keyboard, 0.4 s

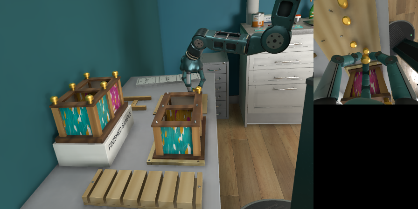R 115 424 1083, 1 100 1, 59 1 -81, 20, tips 0 -19 152, 15 9 152, -15 9 153. Base. Camera 525, -4 40 91, 99 11 0

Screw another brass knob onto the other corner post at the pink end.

> a56 r50 s52 q13 x15
